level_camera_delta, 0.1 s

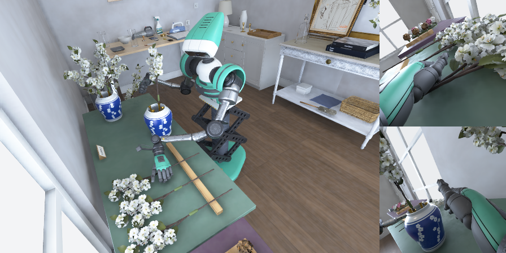R -344 617 1291, 56 31 -77, -66 -39 -64, 0, tips 64 96 79, 23 64 95, 5 66 100, -12 62 95, -30 56 82. L -229 844 659, -6 92 -39, -42 33 85, 0, tips 64 -95 80, 22 -64 95, 5 -66 101, -12 -61 95, -30 -56 82. Base. Camera 1591, -5 60 80, 100 9 0

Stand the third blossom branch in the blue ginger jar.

R500500500t500500500i500500500m500500500r500500500l500500500 L498500504500500500500t500499500i500501500m500500500r500500500l500500500 B500500500
